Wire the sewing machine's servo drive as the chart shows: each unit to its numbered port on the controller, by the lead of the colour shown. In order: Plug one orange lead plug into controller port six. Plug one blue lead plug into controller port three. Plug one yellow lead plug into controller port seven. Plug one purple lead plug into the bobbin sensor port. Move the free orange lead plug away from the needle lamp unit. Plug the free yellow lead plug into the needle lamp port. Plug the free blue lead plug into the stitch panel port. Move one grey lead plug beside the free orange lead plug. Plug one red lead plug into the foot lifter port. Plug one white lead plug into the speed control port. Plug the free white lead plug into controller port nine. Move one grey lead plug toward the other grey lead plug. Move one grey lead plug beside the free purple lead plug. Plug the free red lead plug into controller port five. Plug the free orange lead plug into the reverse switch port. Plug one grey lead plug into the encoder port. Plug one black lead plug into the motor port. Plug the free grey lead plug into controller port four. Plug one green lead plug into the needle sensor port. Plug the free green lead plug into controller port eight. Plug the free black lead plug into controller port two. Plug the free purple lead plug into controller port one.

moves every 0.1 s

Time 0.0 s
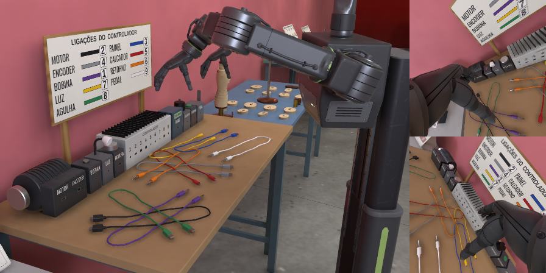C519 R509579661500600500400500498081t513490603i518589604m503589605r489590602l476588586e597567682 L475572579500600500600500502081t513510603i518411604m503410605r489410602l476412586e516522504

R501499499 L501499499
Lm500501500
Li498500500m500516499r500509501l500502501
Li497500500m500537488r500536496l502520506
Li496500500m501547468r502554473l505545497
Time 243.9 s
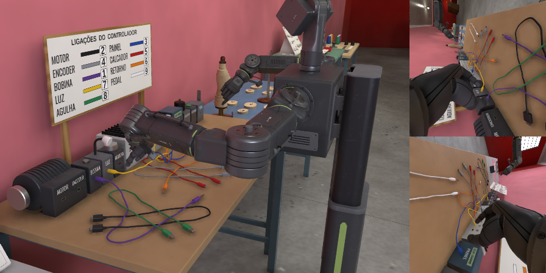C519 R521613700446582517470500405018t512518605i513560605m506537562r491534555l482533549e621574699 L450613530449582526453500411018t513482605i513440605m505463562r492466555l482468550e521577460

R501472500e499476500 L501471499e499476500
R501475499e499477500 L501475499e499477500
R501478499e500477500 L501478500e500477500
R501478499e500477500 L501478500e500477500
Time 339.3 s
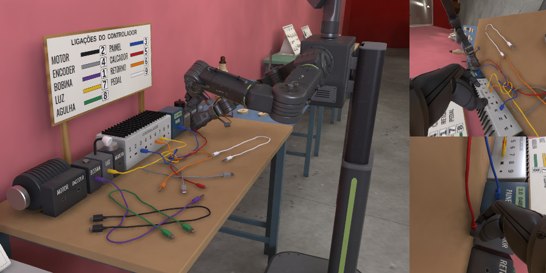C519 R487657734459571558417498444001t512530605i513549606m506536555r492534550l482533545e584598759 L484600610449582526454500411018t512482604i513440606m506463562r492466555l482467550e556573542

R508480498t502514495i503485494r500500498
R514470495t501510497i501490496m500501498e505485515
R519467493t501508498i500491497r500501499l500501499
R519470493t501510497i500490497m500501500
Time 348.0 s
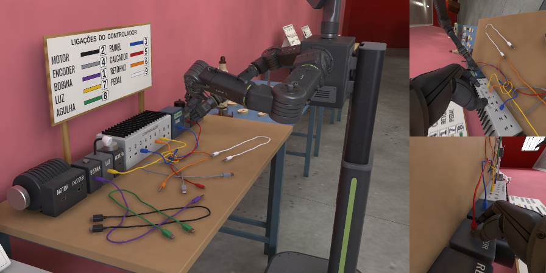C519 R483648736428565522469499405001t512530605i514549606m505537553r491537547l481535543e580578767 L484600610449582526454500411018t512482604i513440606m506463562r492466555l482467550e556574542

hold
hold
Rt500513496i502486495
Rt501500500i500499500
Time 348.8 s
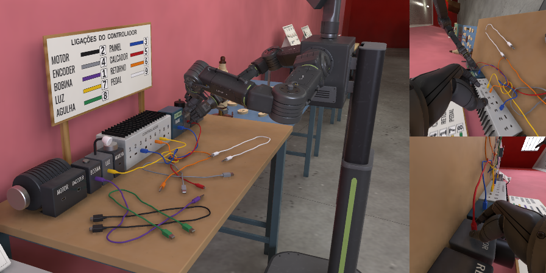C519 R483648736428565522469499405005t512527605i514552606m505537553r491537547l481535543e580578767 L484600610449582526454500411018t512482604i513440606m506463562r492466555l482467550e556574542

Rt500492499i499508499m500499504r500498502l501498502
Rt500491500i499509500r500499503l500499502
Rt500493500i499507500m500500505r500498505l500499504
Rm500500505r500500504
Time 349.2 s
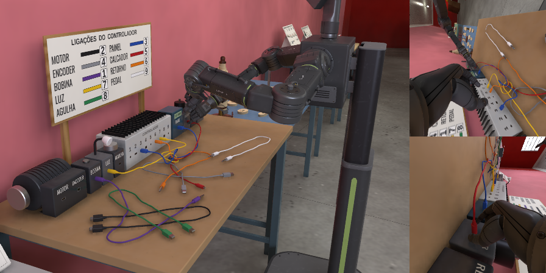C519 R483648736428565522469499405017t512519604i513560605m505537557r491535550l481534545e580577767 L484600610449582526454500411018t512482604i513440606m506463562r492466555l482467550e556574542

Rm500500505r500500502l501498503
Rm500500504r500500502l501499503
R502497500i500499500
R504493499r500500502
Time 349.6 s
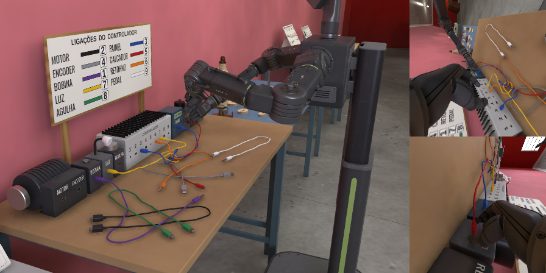C519 R483648736428565522469499405018t512518604i513561605m506536562r491535553l482533548e580577767 L484600610449582526454500411018t512482604i513440606m506463562r492466555l482467550e556574542

R509486497l500500501
R516478494r500500501
R526469490
R537464486r500499501
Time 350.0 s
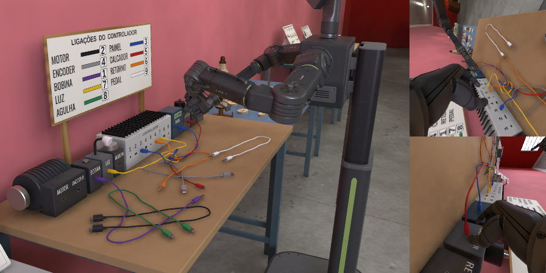C519 R487642734428565523469499405018t512518604i513560605m506537562r491535555l482533550e584574771 L484600610449582526454500411018t512482604i513440606m506463562r492466555l482467550e556574542

R542462481499499500500
R543465477499497500500
R536473473499492499500
R526485469499486499500
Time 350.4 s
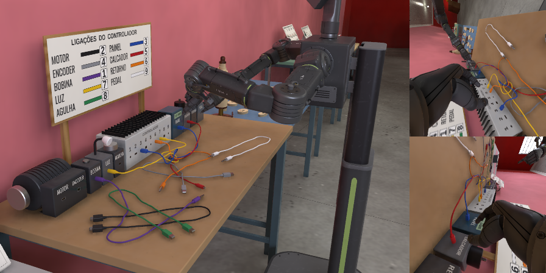C519 R499632729427565521471498404018t512518604i513560605m506537562r491534555l482533550e594568777 L484600610449582526454500411018t512482604i513440606m506463562r492466555l482467550e556574542

R516495466499481498500
R510501463500478498500
R508503462500477498500
R507504462500476499500
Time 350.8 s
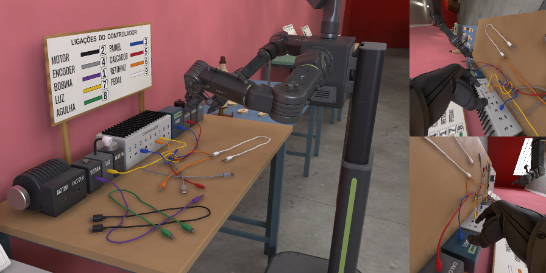C519 R505630715425566503494498400018t512518604i513560605m506537562r491534555l482533550e588560774 L484600610449582526454500411018t512482604i513440606m506463562r492466555l482467550e556573542

R507504462500476499500
R507504462500476498500
R506505462500477498500
R506505462500477498500
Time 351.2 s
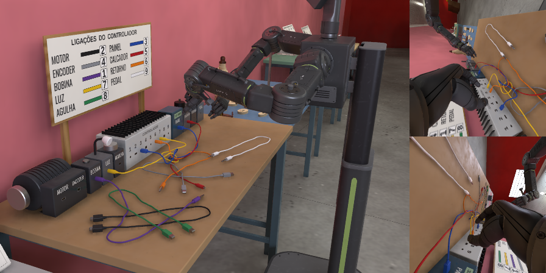C519 R507632702428567483521498402018t512518604i513560605m506537562r491534555l482533550e578555767 L484600610449582526454500411018t512482604i513440606m506463562r492466555l482467550e556573542

R506504462500477498500
R506504462500477498500
R506504462501476499500
R506504462501476499500e475506470
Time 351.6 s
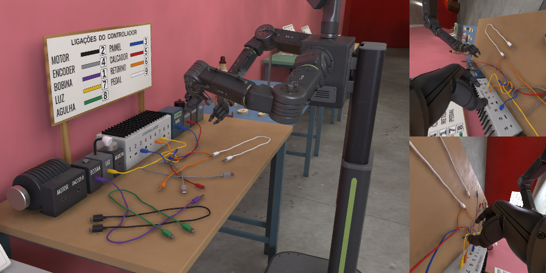C519 R508633689436569465546498411018t512518604i513560605m506537562r491534555l482533550e568553757 L484600610449582526454500411018t512482604i513440606m506463562r492466555l482467550e556573542

R506505462501477499500e477512471
R506508461501478499500e480519473
R506515459501480499500e481527473
R506524456500482499500e483538470
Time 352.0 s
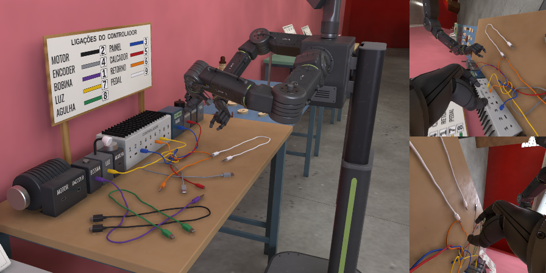C519 R510636675448570451567498426018t512518604i513560605m506537562r491534555l482533550e561557748 L484600610449582526454500411018t512482604i513440606m506463562r492466555l482467550e556573542

R506528459500485500500e487543473
R506525467500490500500e492538478
R505518478500494500500e496529485
R503510488500497500500e499519492
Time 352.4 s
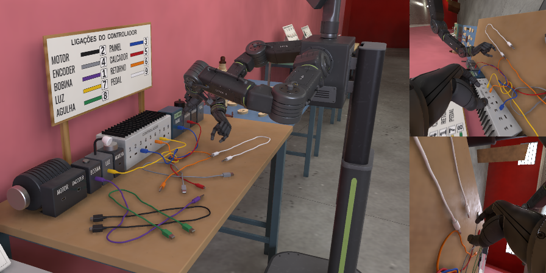C519 R512644664456570445577498436018t512518604i513560605m506537562r491534555l482533550e558570740 L484600610449582526454500411018t512482604i513440606m506463562r492466555l482467550e556573542

R503506494e500513496
Re501508499
hold
R501500500
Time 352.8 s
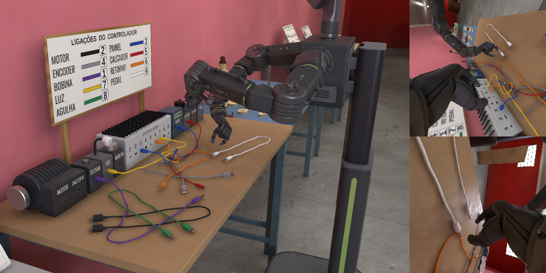C519 R513646661457570444578498438018t512518604i513560605m506537562r491534555l482533550e558573739 L484600610449582526454500411018t512482604i513440606m506463562r492466555l482467550e556573542

hold
hold
hold
R500506500500499500500
R499513499500498500500
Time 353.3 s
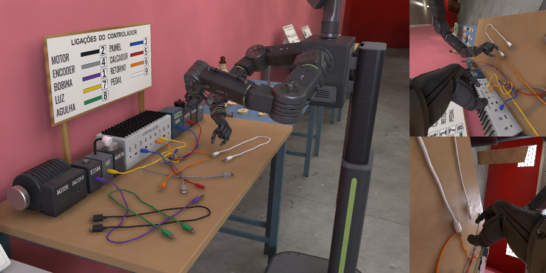C519 R512647661457570444578498438018t512518604i513560605m506537562r491534555l482533550e558573739 L484600610449582526454500411018t512482604i513440606m506463562r492466555l482467550e556573542

R498520498
R498523497500497501500
R498523497
R498520498501498500500
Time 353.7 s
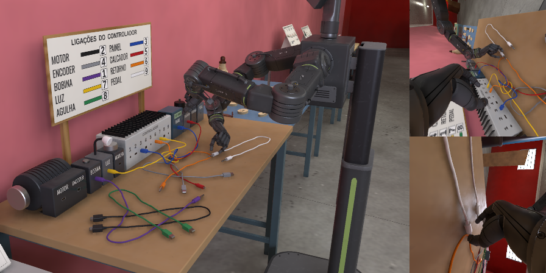C519 R511655660459570442580498440018t512518604i513560605m506537562r491534555l482533550e558580735 L484600610449582526454500411018t512482604i513440606m506463562r492466555l482467550e556573542

R499513499
R500507500
R501503500
R501501500500500501500
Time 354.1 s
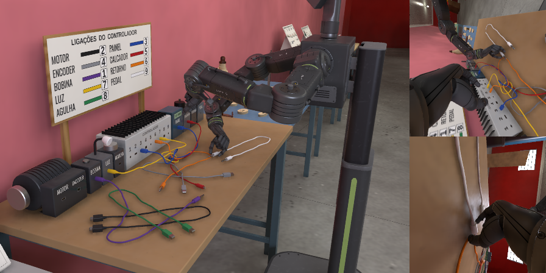C519 R511658660459571442580498441018t511518604i513560605m506537562r491534555l482533550e558582732 L484600610449582526454500411018t512482604i513440606m506463562r492466555l482467550e556573542

R501501500t502500501
hold
hold
hold
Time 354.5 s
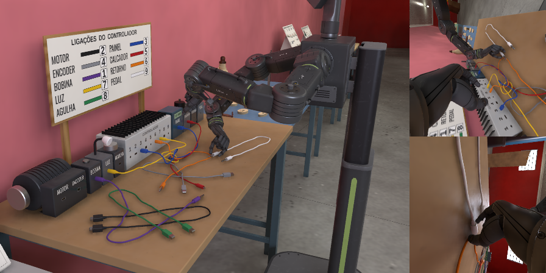C519 R511658660459571442581499441017t511519605i513560605m506537562r491534555l482533550e558582732 L484600610449582526454500411018t512482604i513440606m506463562r492466555l482467550e556573542

Rt503500500
hold
Rt504500500
hold
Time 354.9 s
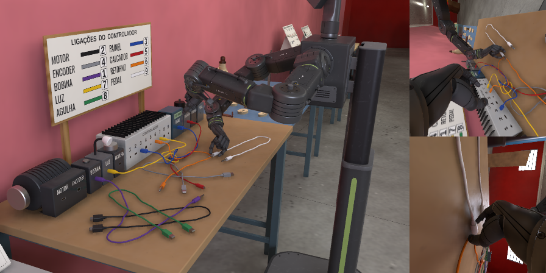C519 R511658660459571442580499441017t511519604i513560605m506537562r491534555l482533550e558582732 L484600610449582526454500411018t512482604i513440606m506463562r492466555l482467550e556573542

hold
Rt505500500
hold
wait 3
R501502500
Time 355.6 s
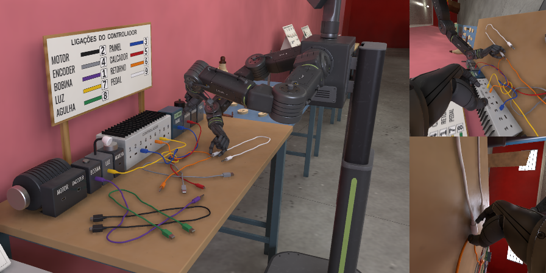C519 R511658660459570442581499441017t512519604i513560605m506537562r491534555l482533550e558582732 L484600610449582526454500411018t512482604i513440606m506463562r492466555l482467550e556573542

Rt505499501
Rt506499501
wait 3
R501502500t507499500
hold
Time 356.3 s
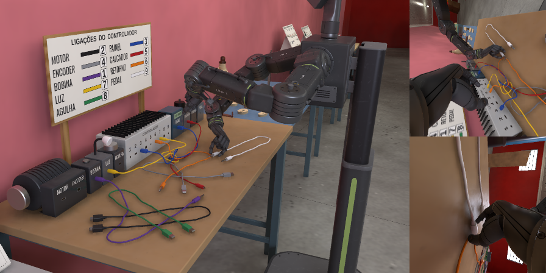C519 R511658660458570442581499441017t511519604i513560605m506537562r491534555l482533550e558582732 L484600610449582526454500411018t512482604i513440606m506463562r492466555l482467550e556573542

hold
R501503500
hold
R501503500t508499501
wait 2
Rt509499500
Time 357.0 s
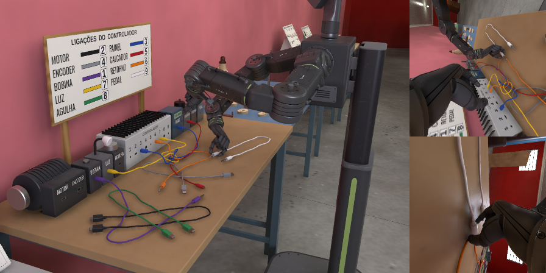C519 R511658660458570442581499441017t511519605i513560605m506537562r491534555l482533550e558583732 L484600610449582526454500411018t512482604i513440606m506463562r492466555l482467550e556573542

R501504500
Rt510499500
R501504500
hold
Rt511500501
hold
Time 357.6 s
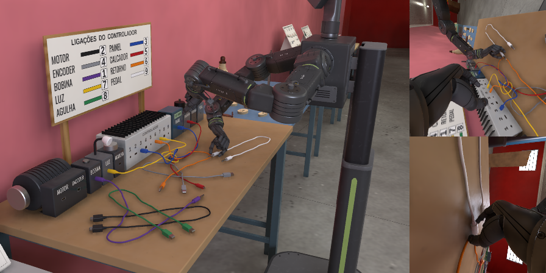C519 R511658660458570442581499441017t511518604i512560605m506537562r491534555l482533550e558583732 L484600610449582526454500411018t512482604i513440606m506463562r492466555l482467550e556573542

hold
Rt512499500
Rt504506500i500495500
Rt502506500
Ri500494500
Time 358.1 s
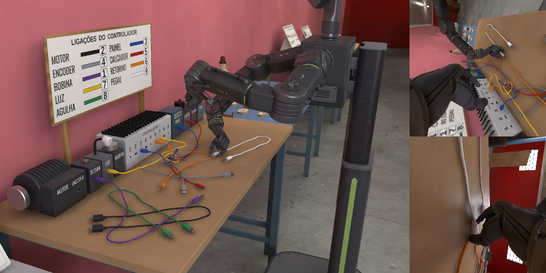C519 R511658660458570442580499441015t509520605i512559606m506537562r491534555l482533550e558583732 L484600610449582526454500411018t512482604i513440606m506463562r492466555l482467550e556573542

Rt503507500i501493500
Rt503507500i501492500
Rt503508499i501491499
Rt503509499i501490499
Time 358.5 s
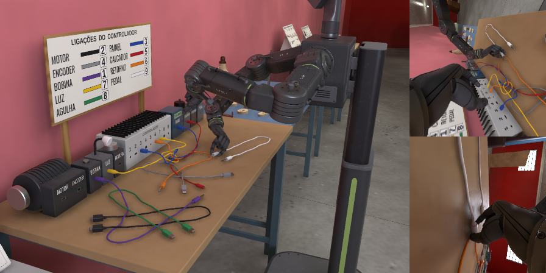C519 R511658660459570442581498441010t509524605i512556607m506537562r491534555l482533550e558583732 L484600610449582526454500411018t512482604i513440606m506463562r492466555l482467550e556573542

Ri501489499
Rt503507500
Rt503506500i502487498
Rt501501500
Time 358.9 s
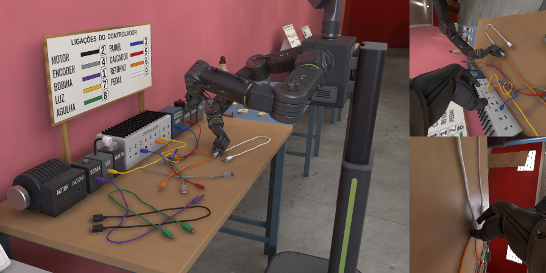C519 R511658660459570442581498441003t512530605i512554607m506537562r491534555l482533550e558583732 L484600610449582526454500411018t512482604i513440606m506463562r492466555l482467550e556573542

Rt501505498i502486496
Rt502511496i503480494m500500497r500500498l501501498
Rt502515494i504476491
Rr500500497
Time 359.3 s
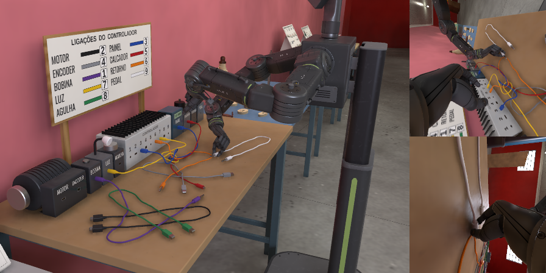C519 R511658659459570441581498441000t512532604i513553607m506537560r491534554l482534548e558583732 L484600610449582526454500411018t512482604i513440606m506463562r492466555l482467550e556573542

Ri504476491m500500497l500500498
Rt502513495r500500498
Rm500500497r500500498l500500498
hold
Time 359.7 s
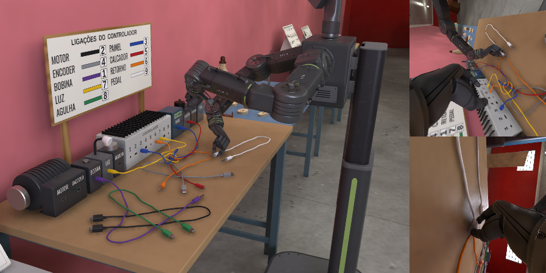C519 R511657659459570441581497441000t512532604i514553607m506537556r492534551l482534546e558583732 L484600610449582526454500411018t512482604i513440606m506463562r492466555l482467550e556573542

R499505502m500500498r500500498l500501498
hold
Rm500500498r500501498l500501498
R500500501500500500500
hold
Rm500501499r500501498l500500499
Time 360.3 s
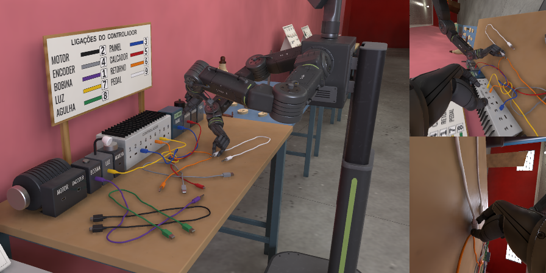C519 R511657659460570441581497441000t512532604i515552607m506537554r492535549l482535544e558583732 L484600610449582526454500411018t512482604i513440606m506463562r492466555l482467550e556573542

hold
hold
R501499500500500500500
hold
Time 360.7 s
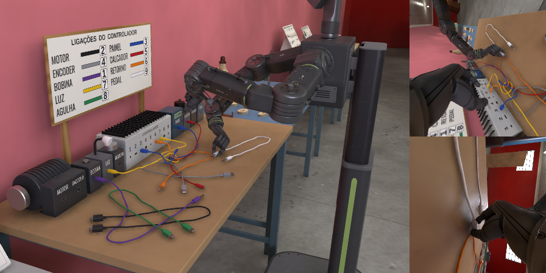C519 R511657659460570441581497441001t511531604i516551607m506538553r492535547l481535543e558583732 L484600610449582526454500411018t512482604i513440606m506463562r492466555l482467550e556573542

hold
R501500501
R501499500t504515495i500479492r500501500
hold
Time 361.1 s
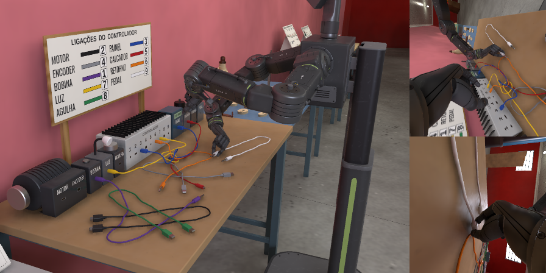C519 R511657659460570441581496441001t511531604i517550607m506538553r492535547l481535543e558583732 L484600610449582526454500411018t512482604i513440606m506463562r492466555l482467550e556573542

hold
Rt506516494
R501502502
Rt508515495
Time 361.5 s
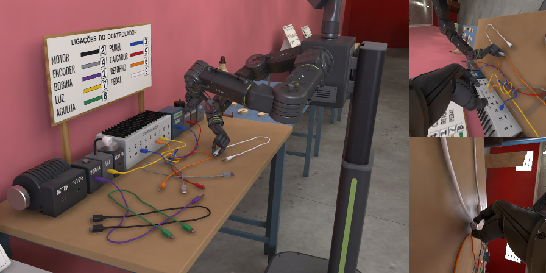C519 R511656659460570441581496441000t509531604i520548607m506538553r492536547l481535543e558583732 L484600610449582526454500411018t512482604i513440606m506463562r492466555l482467550e556573542

Rt504507498i497489496 L501499501
Rt500499500i500500499
Rt500499500i501501500
Rt500499500i501502500
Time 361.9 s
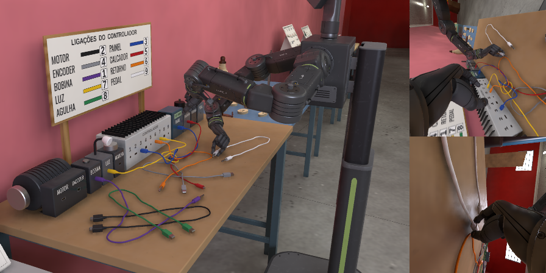C519 R511657659460570441581496441003t509528604i519549607m506538553r492536547l481535543e558583732 L484600610449582526454500411018t512482604i513440606m506463562r492466555l482467550e556573542

Rt500499500i501502500
Rt501498500i501505500m500500501r500500501l500500501
Rt502491500i499511499m500499504r500498503l500500502
Rt503488500i497515499m500498506r500498505l500499502
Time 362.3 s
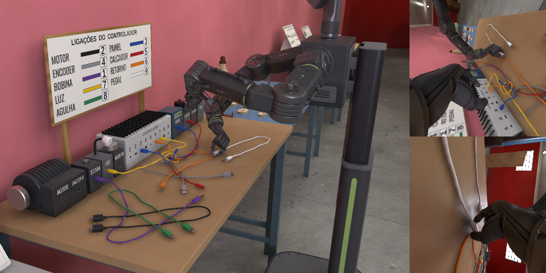C519 R511657659460570441581496441007t510525604i519551606m506537554r492536548l481535544e558583732 L484600610449582526454500411018t512482604i513440606m506463562r492466555l482467550e556573542

Rt502492500i494516498m500499506r500499504l501498505
Rt502498500i494511498m500500505r500500502l501499503
Rt501501500i496500500r500500502
Ri499495501l500500501
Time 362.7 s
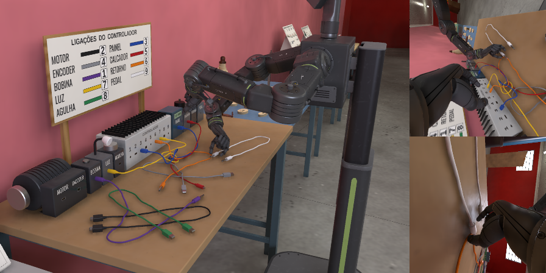C519 R511657659460570441581496441021t512518604i513566604m506536561r492534552l482533547e558583732 L484600610449582526454500411018t512482604i513440606m506463562r492466555l482467550e556573542

Rm500500501r500500502l500499502
Rr500500502
Rt501501500
Rl500500501
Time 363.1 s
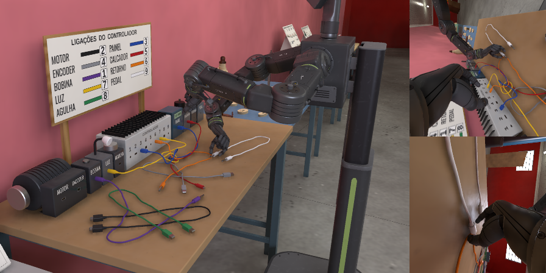C519 R511657659460570441581496441018t512518605i513561605m506536562r492534555l482532549e558583732 L484600610449582526454500411018t512482604i513440606m506463562r492466555l482467550e556573542

R502495503501500501500r500500501
R503488506503500501500
R503481509
R503477509502500501500
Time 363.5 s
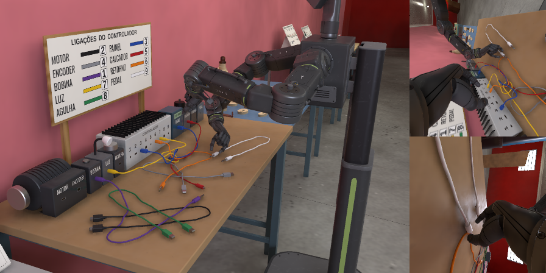C519 R511653661459571443581499441017t513519604i513561605m506536562r492534555l482532550e557579734 L484600610449582526454500411018t512482604i513440606m506463562r492466555l482467550e556573542

R504479507
R503485504
R502491503
R502495501500500500500
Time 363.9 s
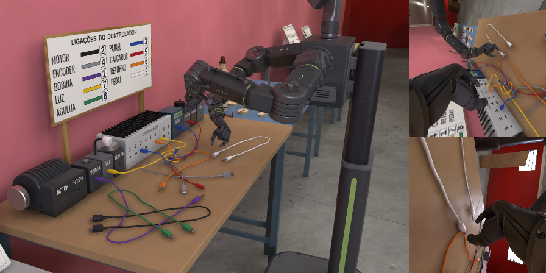C519 R512649662459571443581499441017t513519604i513561605m506536562r492534555l482532550e558575738 L484600610449582526454500411018t512482604i513440606m506463562r492466555l482467550e556573542

hold
hold
hold
R500509498500497500500
R499519495499495500500
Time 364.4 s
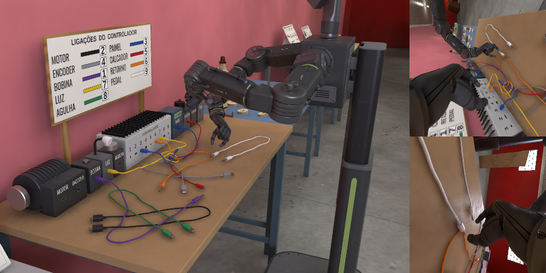C519 R512648662459571443581499441017t513519604i513561605m506536562r492534555l482532550e558575737 L484600610449582526454500411018t512482604i513440606m506463562r492466555l482467550e556573542

R498526492499493500500
R498526492499493500500
R499519494499495500500
R500511497e502517488
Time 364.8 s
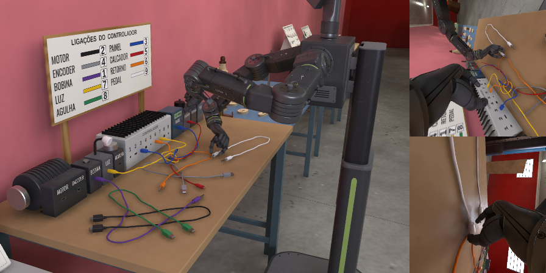C519 R511656660464571439585498447017t513519604i513561605m506536562r492534555l482532550e557583730 L484600610449582526454500411018t512482604i513440606m506463562r492466555l482467550e556573542

hold
Rt501500500
R501502500t502500500
Rt503500500
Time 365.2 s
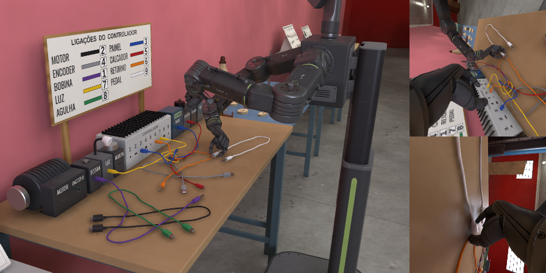C519 R511658659464570439586498448017t510519604i513561605m506536562r492534555l482532550e558585729 L484600610449582526454500411018t512482604i513440606m506463562r492466555l482467550e556573542

hold
Rt505499501
hold
R501502499
Rt506499501
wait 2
R500503499t507499500
hold
Rt508499500
R501503499t508499501
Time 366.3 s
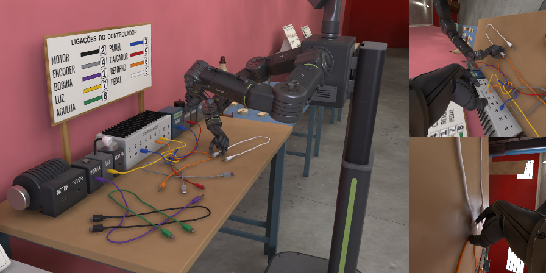C519 R511658659464570439585499448017t511519604i513561605m506536562r492534555l482532550e558585729 L484600610449582526454500411018t512482604i513440606m506463562r492466555l482467550e556573542

Rt509499501
hold
hold
R501504500t510499501
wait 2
R501505499t511499500
Rt512499500
hold
Rt513499501
hold
Rt514499501i500499501
R500505499
hold
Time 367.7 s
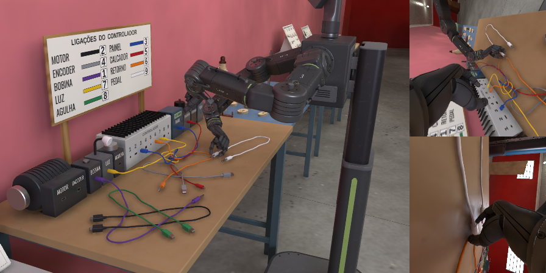C519 R511658659464570439586499448017t511519605i512560606m506536562r492534555l482532550e558585729 L484600610449582526454500411018t512482604i513440606m506463562r492466555l482467550e556573542

Rt515499500
Rt515499500
Rt505506500i500492499
Rt502505500
R501505499t502505500i500492499
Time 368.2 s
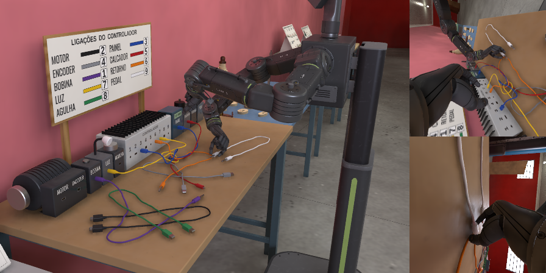C519 R511658660464570439585499448014t509520605i512557606m506536562r492534555l482532550e558585729 L484600610449582526454500411018t512482604i513440606m506463562r492466555l482467550e556573542

Rt503506500i501493500
Rt504506500
Rt504507500i501492500
Rt504508500i502490499
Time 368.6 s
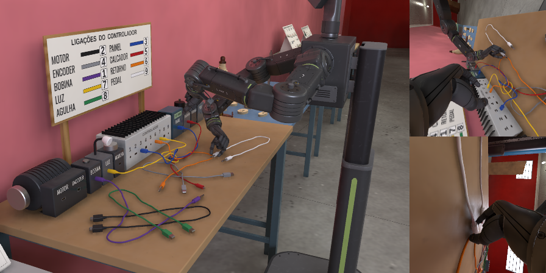C519 R511658659464570438586498448011t509521605i512554607m506536562r492534555l482532550e558585729 L484600610449582526454500411018t512482604i513440606m506463562r492466555l482467550e556573542

Rt504503500i502489499
Ri502488498
Rt504502499i502487497
Ri502487497
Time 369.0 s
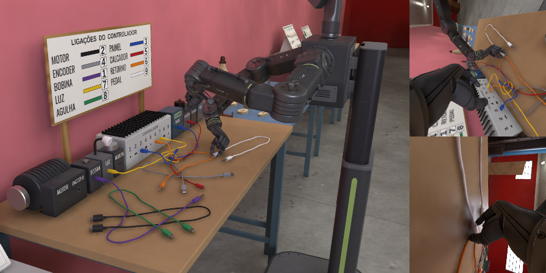C519 R512658659465570438586498448010t509521605i513551607m506536562r492534555l482532550e558586729 L484600610449582526454500411018t512482604i513440606m506463562r492466555l482467550e556573542

Rt504508499i502488497
Rt504513497i503484495m500500499r500500499l501501499
Rt505518496i504480493m500500497r500500497l501500498
Rt505519494i503481492
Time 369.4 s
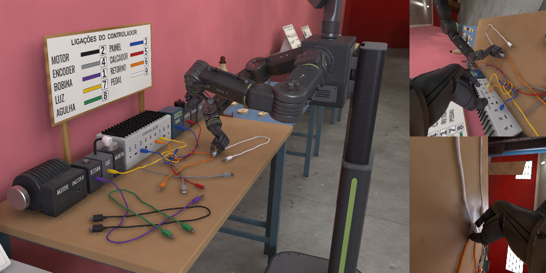C519 R511658659465570438586498448004t509524605i514544606m506536560r492534554l482533549e558586729 L484600610449582526454500411018t512482604i513440606m506463562r492466555l482467550e556573542

Rm500500497l501500498
Ri503483493m500500497r500500498l501500498
Rr500500498
Rm500500497r500500498l500500498
